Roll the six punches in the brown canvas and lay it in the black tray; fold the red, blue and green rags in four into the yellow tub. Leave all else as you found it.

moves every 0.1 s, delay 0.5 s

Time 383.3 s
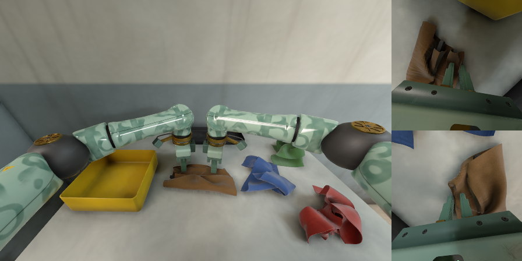C532 R517602338500600495479495402016e576540298 L488601340500600496485504599014e430548299 E500532

R500501497 L500501497
L500501498
hold
R500502499
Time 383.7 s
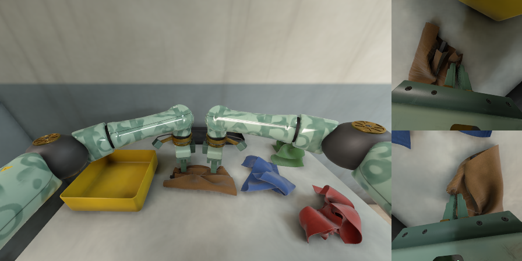C532 R517602337500600495480495402005e576540298 L488601338500600495485505599008e429548299 E500532

hold
R500501499
hold
hold
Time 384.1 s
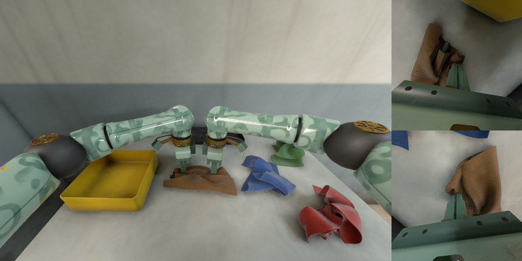C532 R517602336500600495479495402002e576540298 L489601337500600495485505599002e428548299 E500532

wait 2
R500500499 L500500499
R500498499501500499500 L500498499501500500500
R500496499503500499500 L499496498502500500500
R499494498503500500500 L499494498503500500500
R499493498503500500500 L499493498503500500500
R500494498503500500500 L500494498503500500500
R500495498503500500500 L500494498503500500500
R499494498502499500500 L500494498503500500500
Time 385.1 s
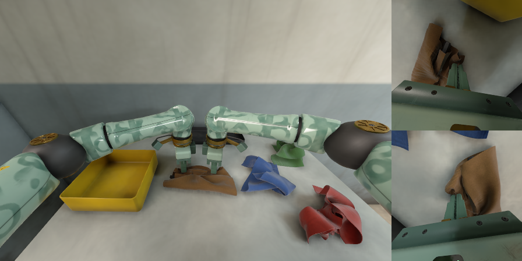C532 R517601335501600496480496402002e576539298 L489601337500600496485504599002e428547299 E500532

R499494498502499500500 L500494497503500500500
R499494497503500500500 L499495497
R500495497503500500500 L499495497502500499500
R500495496503500500500 L500495497503500499500
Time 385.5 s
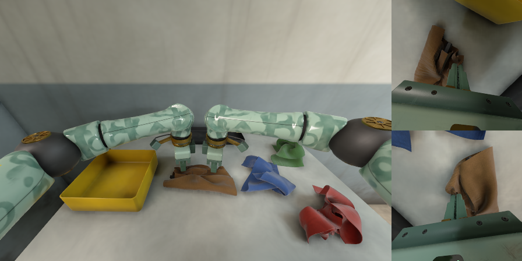C532 R517599335501600500479501402002e578537297 L488598336500600501485499599002e426546299 E500532

R499496496503500500500 L500495496504500500500
R499496495503500500500 L499496496503500500500
R500496495503500500500 L499497495503500500500
R500496495503500500500 L499497495503500500500
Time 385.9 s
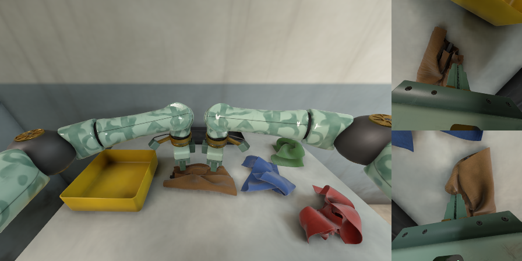C532 R516597334501600504480504402002e579536297 L488596335500600504485496599002e424544298 E500532

R500497495503500500500 L500497495503500500500
R499497495503500499500 L500497495503500500500
R499497495503500499500 L499497495503500500500
R499497495503500500500 L499497495503500500500
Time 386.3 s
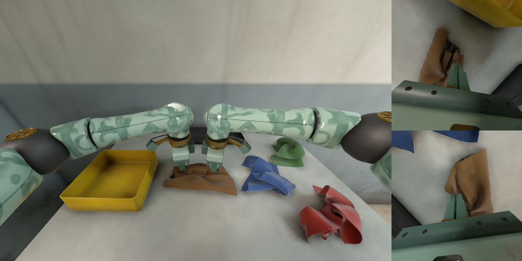C532 R516595332501600509480509402002e580534296 L488594334501600509485491599002e422543298 E500532

R500497495503501500500 L500497495503500500500
R500498494503500500500 L500497495503500500500
R499498495503500500500 L499498495503501500500
R499498495503500500500 L499498495
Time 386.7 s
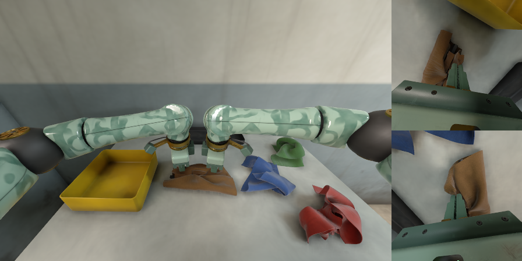C532 R516594331501599513480513403002e582533295 L488593332501599514485487598002e420543297 E500532

R500499494503500500500 L499499495502500500500
R500499494503500500500 L500499494503500499500
R499499494502500500500 L500499494503500499500
R499499495502500500500 L499499494503500500500
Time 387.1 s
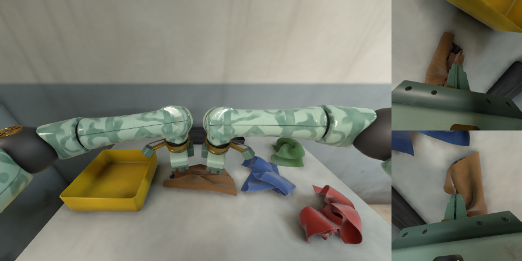C532 R516593329501598518480518404002e583531295 L487592330501598518485482597002e418542297 E500532

R499499495503500500500 L499500495503500500500
R500499494503501499500 L500500495503500500500
R499500494503500499500 L500500494502500500500
R499500494503500500500 L499499494503501500500
